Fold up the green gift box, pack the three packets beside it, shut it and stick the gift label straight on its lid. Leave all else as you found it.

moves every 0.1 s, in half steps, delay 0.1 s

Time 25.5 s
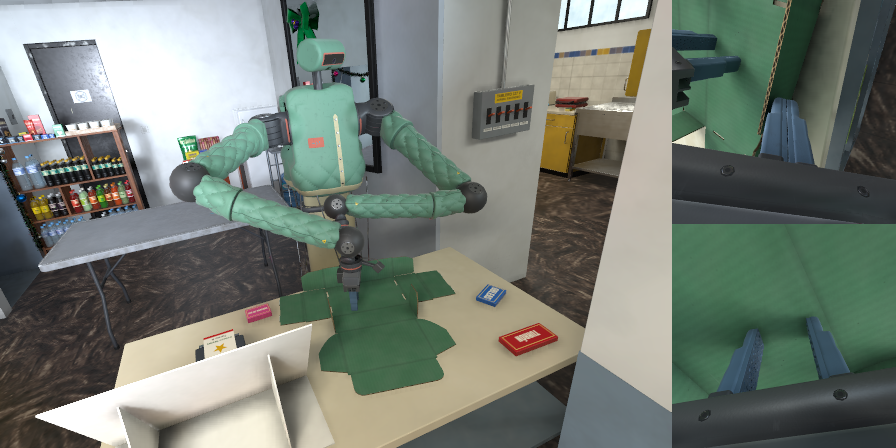C523 R498669481500600500491500400042e385565506 L495656517510586449479552583009e612619567

R456402512500552500500e449456512 L552468551516432531500
R458422520500576500500e456470512 L568468529510420532510e531542564
R467446521500588500500e466488511 L573472519508416533500e547506548
R474454519500594500500e472488511 L575468512509414535504e568448529
R474470523500592500500e474498510 L573476513511416534500e568456535
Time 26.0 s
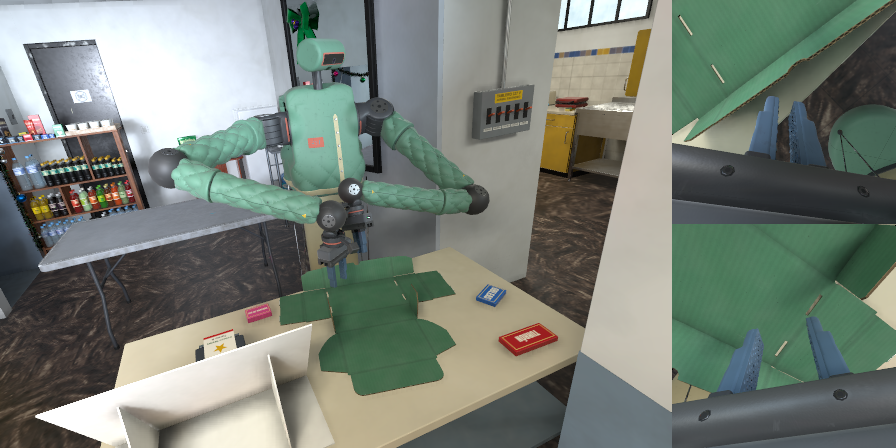C523 R487648484501600499435500424042e371554509 L511648527510594468418526551016e619627580

R474474525499590496497e467500515 L568476510506416534505e549496556
R470476532498590492497e459504517 L562482512501416531500e535522571
R463484543493590490500e449512524 L556490510497414530505e528532575
R458496553487588485500e439522532 L549500508493412530500e521534573
R454510561484586482500e434530536 L545508505489412526505
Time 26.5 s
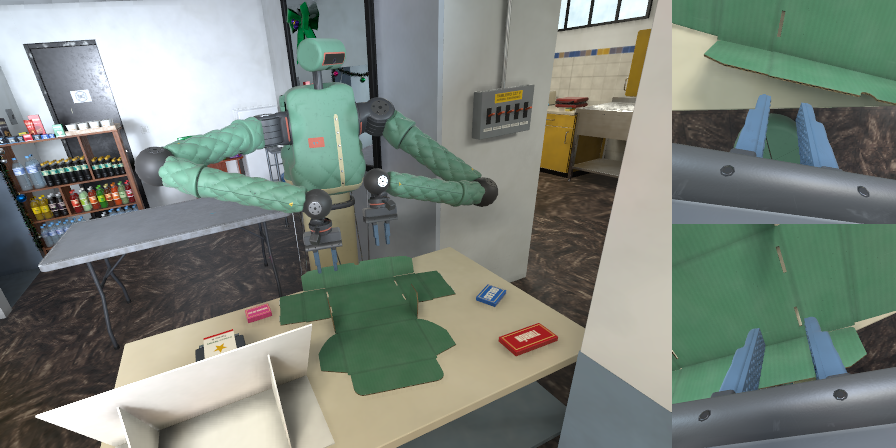C523 R479643492505600493400505500039e358553515 L528644529502597475404495474026e633625596

R453514563481582481500 L542510499486416523500
R453516563481578479500 L541514497484418524505
R451518564479580479500 L542516499484416524500
R454516559481574481500e462550533 L536514501485424519500e488534554
R466510546485556486500e476538522 L528510502488442514500
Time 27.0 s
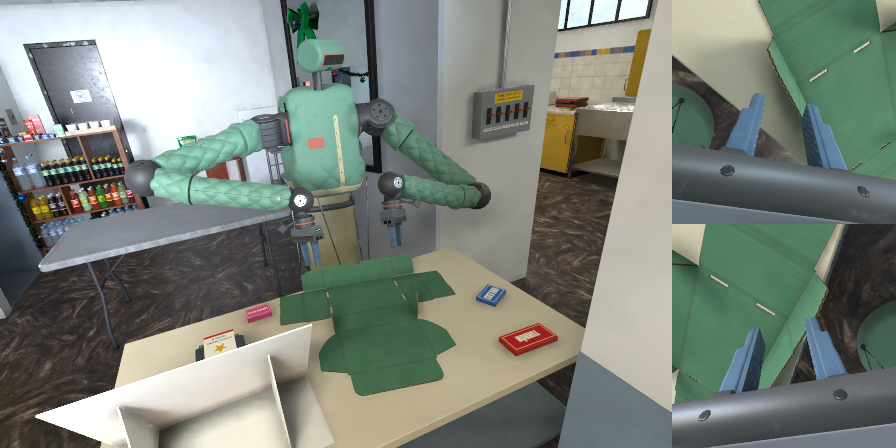C523 R465648511509594466435531570039e338566528 L541648529505593463462468413036e634638619

R477506528491534492500e489524512 L519506500492464509500
R492504513497516497500 L508504499497484503500
L502498499500498500503
hold
hold
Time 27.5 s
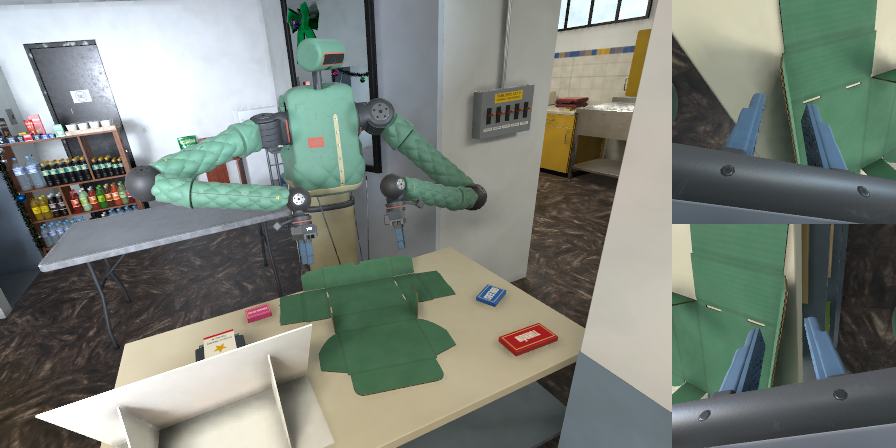C523 R462649514507592462449536578039e336569530 L544649528507592461478464409036e633641622

hold
hold
hold
hold
R500524487 L502526487
